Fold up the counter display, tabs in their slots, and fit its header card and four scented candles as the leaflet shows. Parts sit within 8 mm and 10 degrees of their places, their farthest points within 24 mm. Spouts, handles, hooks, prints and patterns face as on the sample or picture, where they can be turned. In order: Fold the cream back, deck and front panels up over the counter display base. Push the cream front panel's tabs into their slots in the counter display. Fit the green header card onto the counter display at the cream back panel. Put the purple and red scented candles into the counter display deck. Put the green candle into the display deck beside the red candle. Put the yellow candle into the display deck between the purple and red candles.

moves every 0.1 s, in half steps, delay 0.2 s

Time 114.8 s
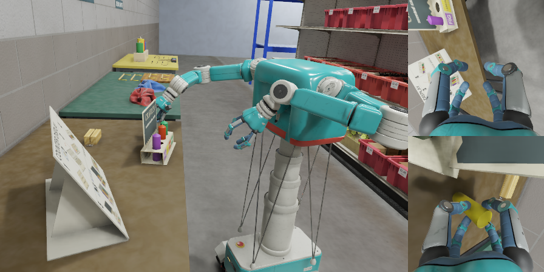C520 R442608589440576477425454547030t500479622i523500622m500522622r479500623e502563668 L526581477439577519572545552044t500529623i528500623m500472623r471500623e620551429

hold
hold
R503474499
R509450501
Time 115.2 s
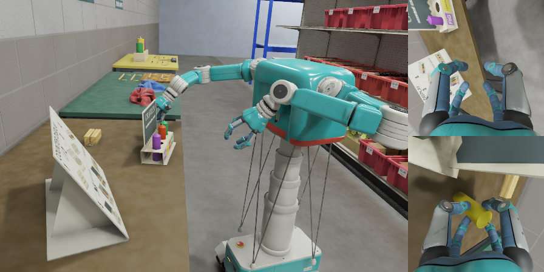C520 R442607589440576477425454547030t500479622i522500622m500522622r479500623e502563668 L526581477439577519572545552044t500529623i528500623m500472623r471500623e620551429

R525440505500500500500
R546446509501502498500
R567452498499504497500e501474510
R582460479500506496500e494476494
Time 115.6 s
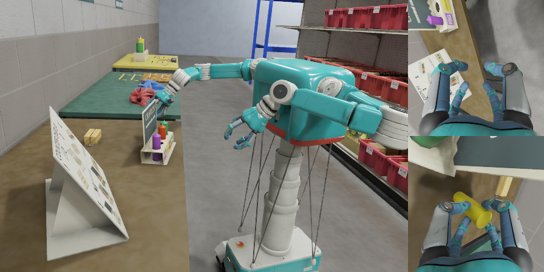C520 R446598590440577478425455547030t500479622i522500622m500522622r479500623e502560669 L526581477439577519572545552044t500529623i528500623m500472623r471500623e620551429

R586466465502506497500
R586468453501506494500
R580466443501506494500
R573468436501506494500
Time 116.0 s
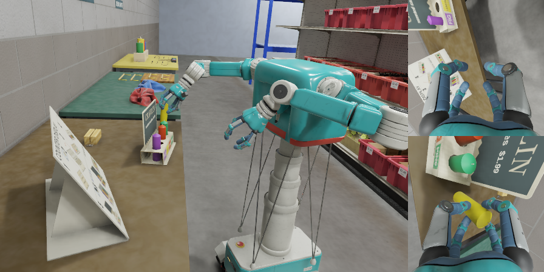C520 R463591584441578481425456550030t500479622i522500622m500522622r479500623e501555668 L526581477439577519572545552044t500529623i528500623m500472623r471500623e620552429

R558476423501506494500
R539482411500508496500e486490394
R515490404502508497500e494488389
R497496403502506497500e501492396
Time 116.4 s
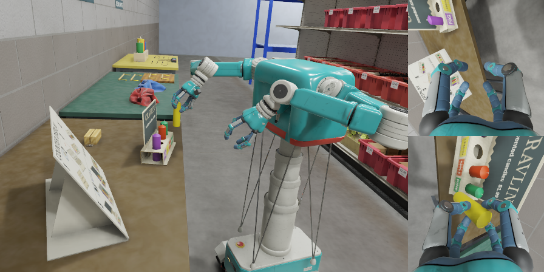C520 R477585569444581484426459553030t500479622i522500622m500522622r479500623e496554651 L526581477439577519572545552044t500529623i528500623m500472623r471500623e620551429

R482504408500504496500
R474506419500504496500
R469512435500504496500
R467516450
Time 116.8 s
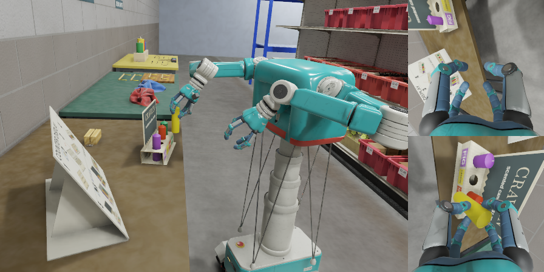C520 R475586549446583488427461556030t500479622i522500622m500522622r479500623e496552628 L526581477439577519572545552044t500529623i528500623m500472623r471500623e620551429

R468518472
R472516488
R483510497
hold
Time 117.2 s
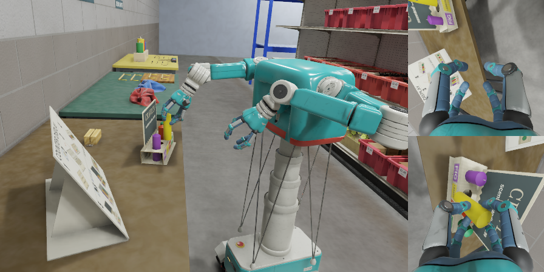C520 R468590539447584489427462557030t500479622i522500622m500522622r479500623e499553617 L526581477439577519572545552044t500529623i528500623m500472623r471500623e620551429

hold
hold
R489502503501502505500
R477506503502502508500
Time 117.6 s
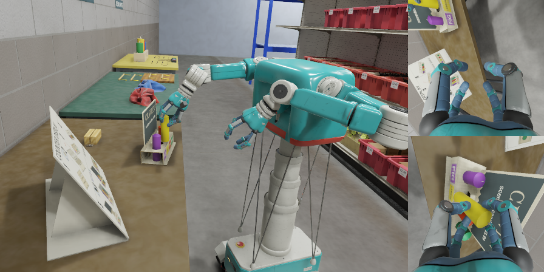C520 R466591539447584489427462557030t500479622i522500622m500522622r479500623e499554617 L526581477439577519572545552044t500529623i528500623m500472623r471500623e620551429

R478510501502500508500
R487512502501498505500
R497514501501500503500
R500514500
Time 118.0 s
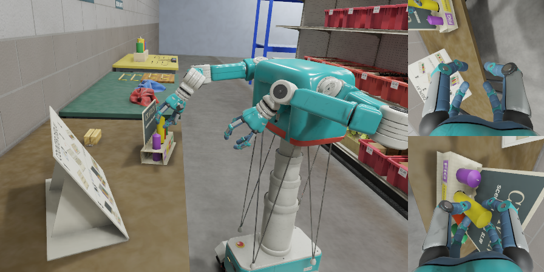C520 R462593539443582490430458557030t500479622i522500622m500522622r479500623e499555616 L526581477439577519572545552044t500529623i528500623m500472623r471500623e620551429

R501508498
R502500501
hold
hold
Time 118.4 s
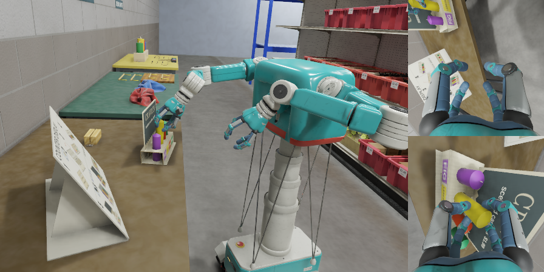C520 R462596539442581490430457557030t500479622i522500622m500522622r479500623e499557616 L526581477439577519572545552044t500529623i528500623m500472623r471500623e620551429

R502520501e500506500
R500544500e503520499
R502548501e504526500
R503540499e504522500
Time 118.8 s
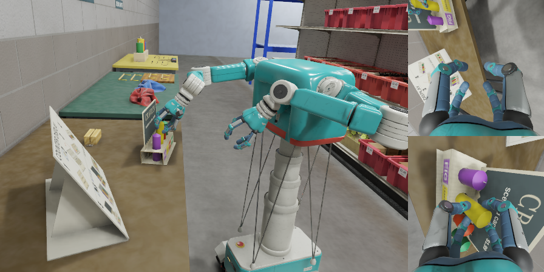C520 R462600539442581491430457557030t500479622i522500622m500522622r479500623e499557616 L527581477439577519572545552044t500529623i528500623m500472623r471500623e620551429

R502522501
R502504501
hold
hold
